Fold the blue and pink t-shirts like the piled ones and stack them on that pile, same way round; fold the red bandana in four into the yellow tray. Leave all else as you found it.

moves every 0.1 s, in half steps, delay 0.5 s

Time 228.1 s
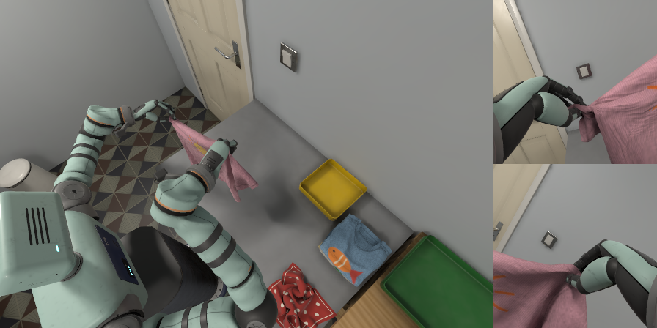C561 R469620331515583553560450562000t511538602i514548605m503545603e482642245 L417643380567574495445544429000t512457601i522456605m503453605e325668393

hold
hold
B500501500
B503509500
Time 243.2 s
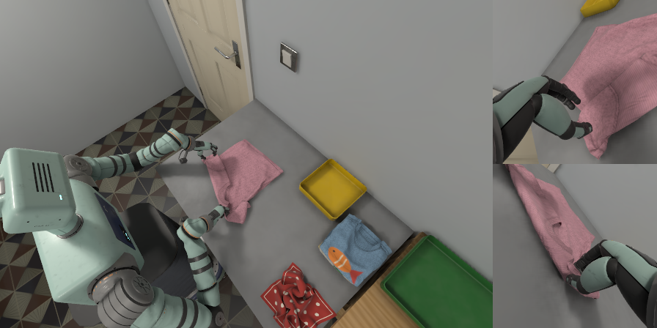C561 R444737325516598513567480571000t511538602i514548605m503545603e438722234 L429725390500600496407499464035t512484604i517437605m503437605e344718387

L522500478499506507500
hold
hold
hold
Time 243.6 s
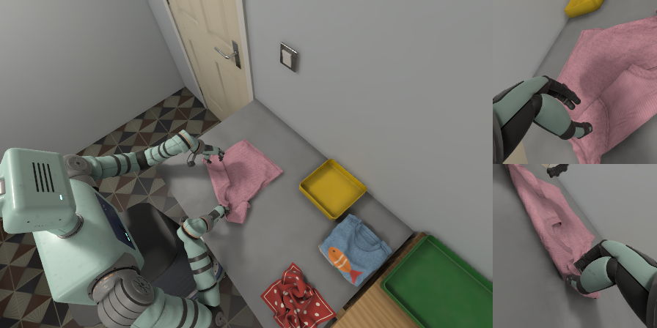C561 R444737325516598513567480571000t511538602i514548605m503545603e438722234 L435726385491599496405490469035t512484604i517437605m503437605e352716386

hold
L501508506500498500500i500501500m500501500
L502520512500494500500t500499500m500502500
L501524513499494498500t501495500i500503500m500501500
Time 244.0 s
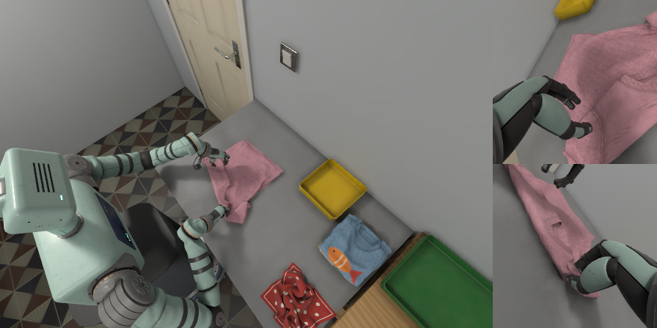C561 R444737325516598513567480571000t511538602i514548605m503545603e438722234 L440726381486599496405485472035t512484604i517437605m503437605e359714385

L500522512501494497500t500498500i500502500m500502500
L499520507502494499500t500497500i500503500
L499520503500494500500t500501500i501500500
L500518500
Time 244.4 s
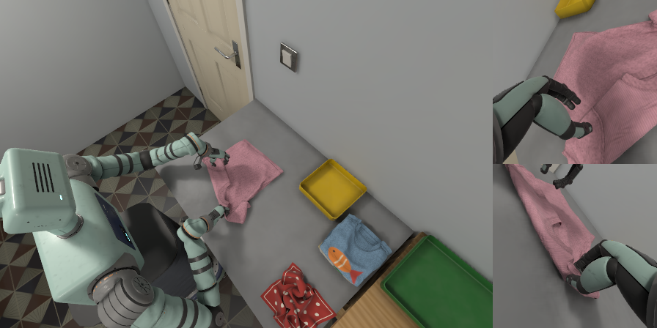C561 R444737325516598513567480571000t511538602i514548605m503545603e438722234 L440728382486599496405485471034t512484604i517437605m503437605e358714385

L498518501i500499500
L497514499
L497510499
hold
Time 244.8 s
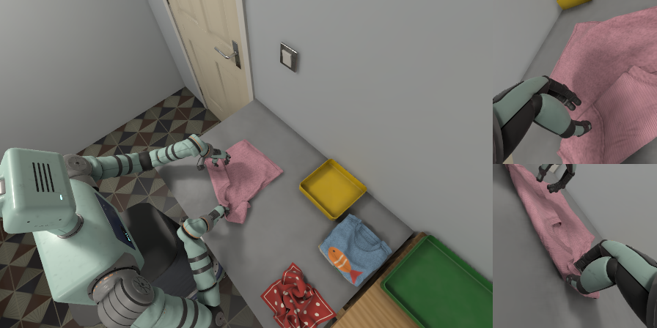C561 R444737325516598513567480571000t511538602i514548605m503545603e438722234 L440733384487599495407486467029t513481604i517440605m503439605e357715384

hold
hold
L499498498t500498500i500502500
Lt501494499i500504499m500502500
